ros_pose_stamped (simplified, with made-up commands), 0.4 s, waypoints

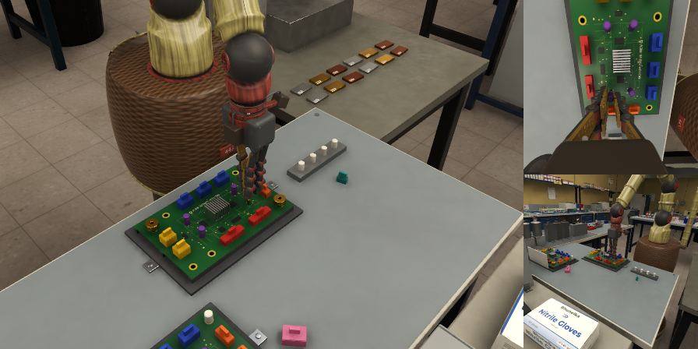R 461 -177 955, 0 0 -100, -100 0 0, 10. Base. Camera 994 -690 1610, -53 55 -65, 71 70 1
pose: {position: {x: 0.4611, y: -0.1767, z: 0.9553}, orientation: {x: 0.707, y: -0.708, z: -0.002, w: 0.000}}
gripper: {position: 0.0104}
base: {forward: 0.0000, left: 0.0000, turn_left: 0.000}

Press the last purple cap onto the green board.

pose: {position: {x: 0.4597, y: -0.1757, z: 0.9512}, orientation: {x: 0.707, y: -0.708, z: -0.002, w: 0.001}}
gripper: {position: 0.0002}
base: {forward: 0.0002, left: 0.0000, turn_left: 0.000}
